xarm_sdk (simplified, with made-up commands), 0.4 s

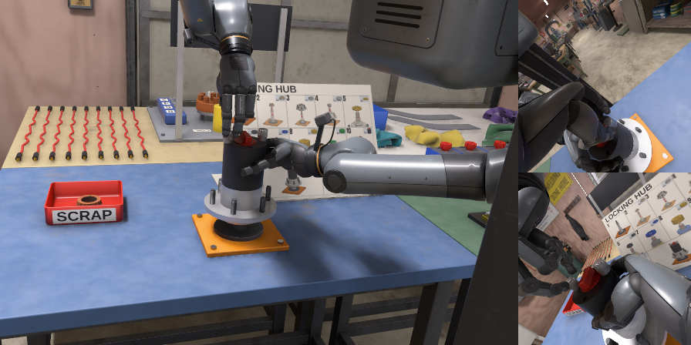R 479 20 168, 42 86 -29, 89 -46 -5, 77, tips 10 1 123, 28 93 125, 6 95 125, -17 96 121. L 489 55 241, 1 0 -100, 94 -35 1, 25, tips 16 -26 123, 25 -68 125, 6 -68 124, -13 -41 66. Base. Camera -294 539 505, 76 -55 -36, -56 -83 8
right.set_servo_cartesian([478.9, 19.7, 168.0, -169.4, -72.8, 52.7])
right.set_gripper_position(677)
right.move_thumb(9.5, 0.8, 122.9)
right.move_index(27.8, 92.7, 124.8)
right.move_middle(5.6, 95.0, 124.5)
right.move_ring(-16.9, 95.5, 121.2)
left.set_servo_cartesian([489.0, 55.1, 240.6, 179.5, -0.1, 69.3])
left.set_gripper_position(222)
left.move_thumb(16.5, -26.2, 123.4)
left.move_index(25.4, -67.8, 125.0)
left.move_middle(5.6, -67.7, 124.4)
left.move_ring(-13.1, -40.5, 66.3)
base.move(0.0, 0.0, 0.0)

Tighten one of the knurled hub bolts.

right.set_servo_cartesian([477.2, 17.5, 163.7, -168.9, -72.4, 52.1])
right.set_gripper_position(545)
right.move_thumb(12.8, 42.7, 117.9)
right.move_index(27.8, 68.7, 123.8)
right.move_middle(4.6, 82.0, 123.5)
right.move_ring(-16.0, 90.6, 121.3)
left.set_servo_cartesian([489.1, 56.2, 237.5, 179.7, 0.5, 120.0])
left.set_gripper_position(225)
left.move_thumb(16.6, -26.1, 123.5)
left.move_index(25.9, -68.1, 125.0)
left.move_middle(5.6, -68.2, 124.3)
left.move_ring(-13.2, -40.5, 66.4)
